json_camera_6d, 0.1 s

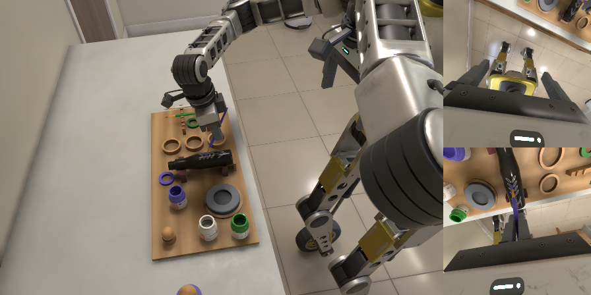R -10 -36 856, 27 62 74, -14 -73 67, 7. L 218 -83 592, 5 67 74, -29 -70 66, 110. Base. Camera 763, -5 -67 -74
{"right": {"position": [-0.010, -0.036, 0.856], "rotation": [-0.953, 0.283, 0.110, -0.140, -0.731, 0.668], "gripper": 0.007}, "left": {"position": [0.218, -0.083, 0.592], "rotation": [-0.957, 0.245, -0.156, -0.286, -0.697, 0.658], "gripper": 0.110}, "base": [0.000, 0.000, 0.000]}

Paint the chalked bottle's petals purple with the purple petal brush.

{"right": {"position": [-0.013, -0.032, 0.855], "rotation": [-0.952, 0.284, 0.110, -0.141, -0.731, 0.667], "gripper": 0.000}, "left": {"position": [0.218, -0.082, 0.592], "rotation": [-0.957, 0.245, -0.156, -0.286, -0.697, 0.658], "gripper": 0.110}, "base": [0.000, 0.000, 0.000]}
